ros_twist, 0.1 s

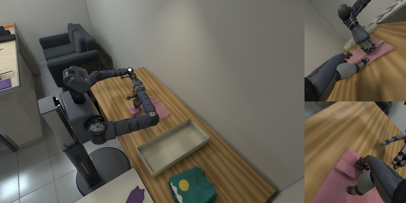R 462 45 843, -2 -35 -94, 4 94 -35, 68, tips 15 5 124, 21 88 125, 4 88 126, -13 88 122, -27 91 109. L 567 218 864, 2 -37 -93, -6 93 -37, 56, tips 74 -58 105, 25 -127 112, 4 -132 119, -15 -117 117, -31 -100 105. Base. Camera 27 -858 1896, 39 61 -69, 84 -54 0

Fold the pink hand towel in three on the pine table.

right_twist: {linear: {x: 0.000, y: 0.000, z: 0.000}, angular: {x: 0.00, y: 0.00, z: 0.00}}
right_gripper: {position: 0.068}
right_thumb: {thumb_x: 0.000, thumb_y: 0.000, thumb_z: 0.000}
right_index: {index_x: 0.000, index_y: 0.000, index_z: 0.000}
right_middle: {middle_x: 0.000, middle_y: 0.000, middle_z: 0.000}
right_ring: {ring_x: 0.000, ring_y: 0.000, ring_z: 0.000}
right_little: {little_x: 0.000, little_y: 0.000, little_z: 0.000}
left_twist: {linear: {x: 0.000, y: 0.000, z: 0.000}, angular: {x: 0.00, y: 0.00, z: 0.00}}
left_gripper: {position: 0.025}
left_thumb: {thumb_x: -0.034, thumb_y: -0.033, thumb_z: -0.027}
left_index: {index_x: 0.000, index_y: 0.000, index_z: 0.000}
left_middle: {middle_x: 0.001, middle_y: -0.011, middle_z: -0.009}
left_ring: {ring_x: -0.005, ring_y: -0.021, ring_z: -0.017}
left_little: {little_x: -0.008, little_y: -0.017, little_z: -0.018}
cmd_vel: {linear: {x: 0.000, y: 0.000}, angular: {z: 0.00}}
